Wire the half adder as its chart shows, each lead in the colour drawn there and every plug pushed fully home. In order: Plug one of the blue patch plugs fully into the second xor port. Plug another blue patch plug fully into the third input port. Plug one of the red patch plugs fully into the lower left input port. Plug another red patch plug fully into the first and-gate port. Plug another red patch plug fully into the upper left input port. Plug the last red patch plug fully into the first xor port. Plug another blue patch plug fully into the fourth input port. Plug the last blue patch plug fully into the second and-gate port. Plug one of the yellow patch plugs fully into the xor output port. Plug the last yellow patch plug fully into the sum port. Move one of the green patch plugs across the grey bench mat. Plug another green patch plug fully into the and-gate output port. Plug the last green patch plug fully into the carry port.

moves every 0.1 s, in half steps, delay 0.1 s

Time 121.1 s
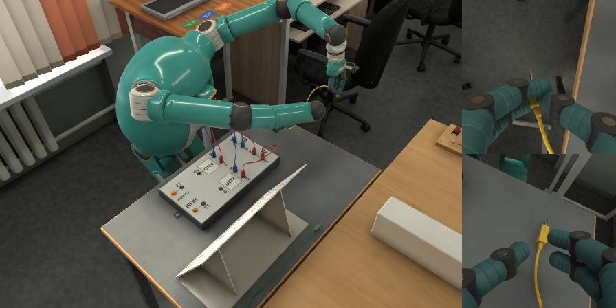C545 R530763556443562554540464584016t500483645i512516646m488517646e496708497 L588731557513599499435508425000t500506644i512502642m488487647e545676624

R500500500500500500500 Lt500492497i500501500m500518492
Li500501499
hold
hold
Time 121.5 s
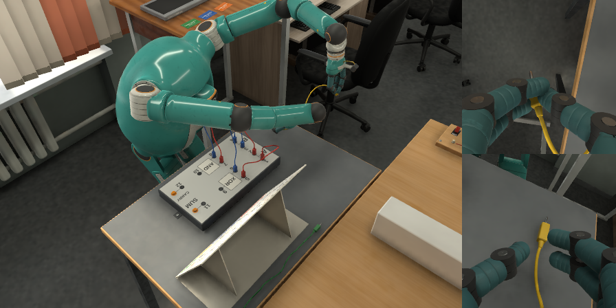C545 R530764556443562554540464584016t500483645i512516646m488517646e496708498 L588731557513599500435508425000t500508645i512501643m488487647e545676624

hold
R492504511
R484508521
R476512529
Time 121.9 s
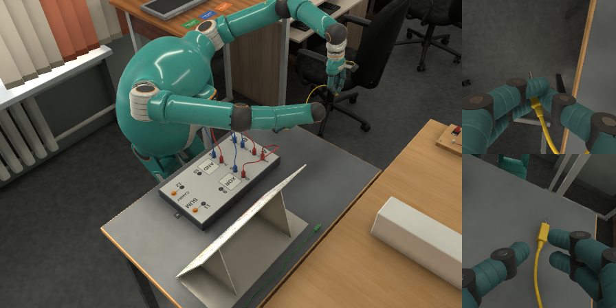C545 R529764557442562554540464584016t500483645i512516646m488517646e496708497 L588731557513599500435509425000t500508645i512501643m488487647e545676624

R475516532500498500500
R481522525
R487526515
R495524507
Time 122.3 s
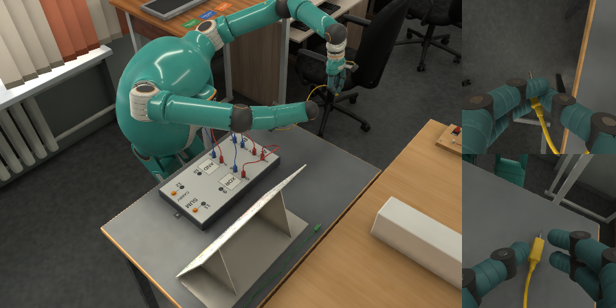C545 R525768563442562553539464585016t500483645i512516646m488517646e496709497 L588731557513599500435509425000t500508645i512501643m488487647e545676624

R498518501
R500510500
hold
hold
